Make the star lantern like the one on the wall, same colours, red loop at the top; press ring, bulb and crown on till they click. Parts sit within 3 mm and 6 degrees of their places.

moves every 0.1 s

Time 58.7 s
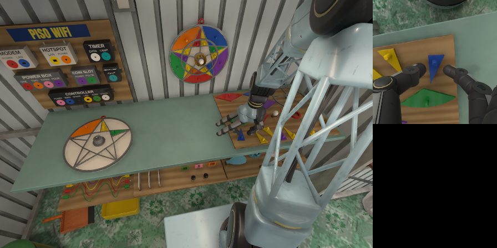C549 R576664384500600500400500506031t500471676i530624657m500526678r470624657e559508309

R500505500t500501500m500498500
R500511500t500504500m500495500
R500514500501499499500m500495500
R500512499t500504501m500495500
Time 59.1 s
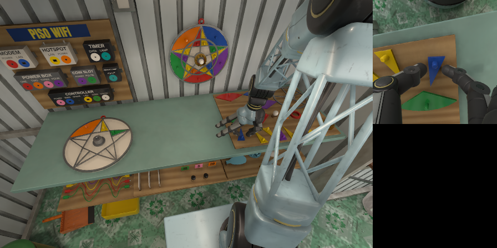C549 R576667384500600500400500505025t500474675i530624657m500522678r470624657e560509311

R500509500500500500500t500504501m500495500
R500506501t500504500m500495500
R500503500t500506500m500495500
Rt500506500m500494500
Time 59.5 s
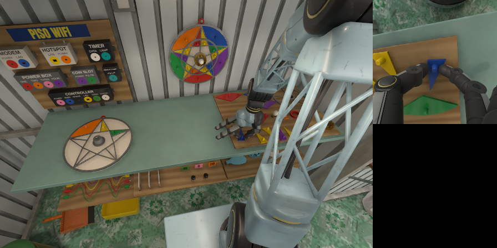C549 R576670384500600500400500505015t500478676i530624657m500517678r470624657e560510314

R500500500t500505500m500494500
Rt500506500m500494500
Rt500503499m500495498
Rt500509496i500497503m500487493r500497503
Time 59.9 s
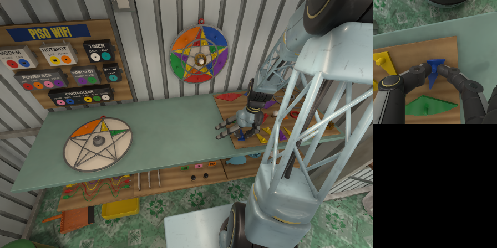C549 R576670384500600500400500505008t500482677i530624657m500513679r470624657e560510314

Rt500514493i500493506m500479489r500493506
Rt500515493i500492507m500477489r500492507
R500498500t500515493i500492506m500477489r500492506
R500491500i500492506r500492506
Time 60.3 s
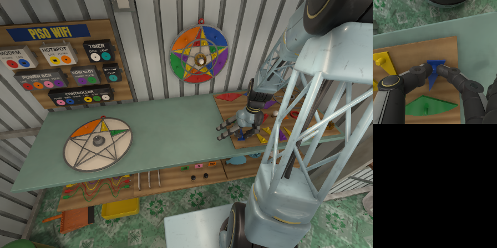C549 R576670383500600500400500505005t500483675i530617664m500512678r470617664e560510314

R499481500i500492506r500492506
R494469499500501500500t500514494i500492505r500492505
R485462499500502500500
R468468497500505500500
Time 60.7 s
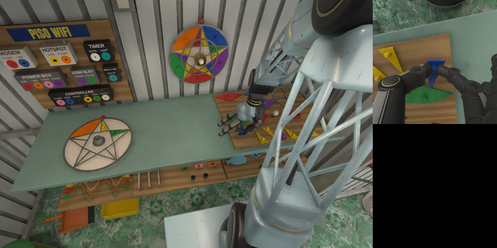C549 R572658383500600500400500507005t500484675i530606671m500512678r470606671e557507304

R454480496500510500500i500495503r500495503
R446491496500516500500i500494503r500494503
R444497495500520501500
R444500495500523501500
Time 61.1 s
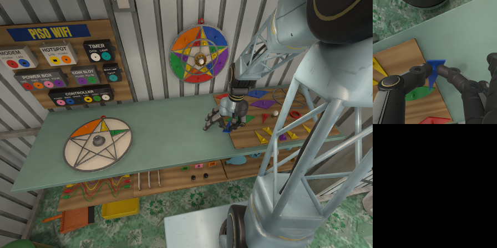C549 R551653382500600501404500528005t500484675i530600674m500512678r470600674e550504297

R445500496500526501500i500496502r500496502
R447500495500528501500
R447500495500528502500
R446500495501527502500
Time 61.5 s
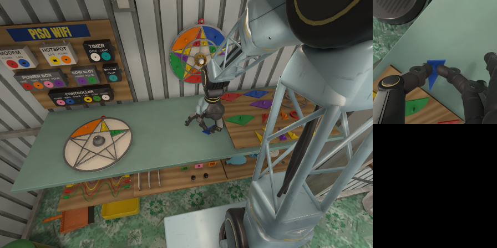C549 R527653380500600501423499564005t500484675i530597676m500512678r470597676e545505296

R447500496501527502500i500498501r500498501
R447500496500527502500
R447500496500527502500
R446500495500527502500
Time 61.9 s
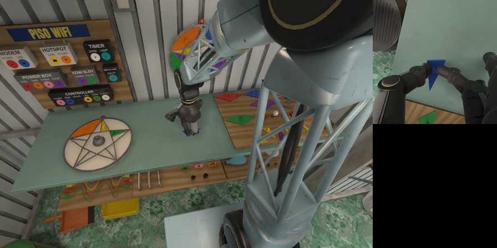C549 R504653378499600502454498589005t500484675i530596676m500512678r470596676e539505299

R446499495500527502500
R447500495500528502500
R447500496500528502500
R447500496500527502500
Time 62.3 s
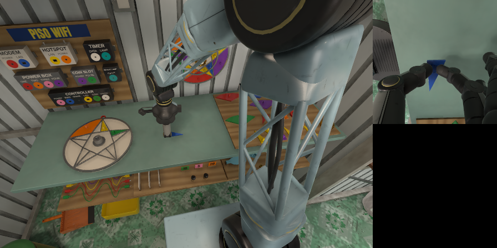C549 R481653376498600503494497600005t500484675i530595676m500512678r470595676e531507303

R447500496500527502500
R447500495500527502500
R447500495501527502500
R447500496500527503500e478508509
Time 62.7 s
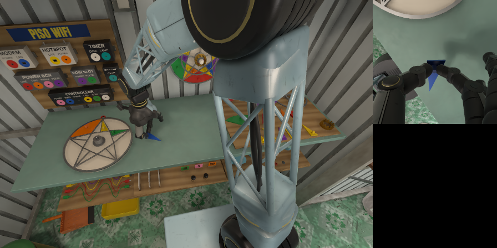C549 R458653374498600504534497594005t500484675i530595676m500512678r470595676e520511306

R448500496500526503500e482510515
R448500496500524502500e483511519
R445500495500522502500e481513519
R444502495500517502500e480516522
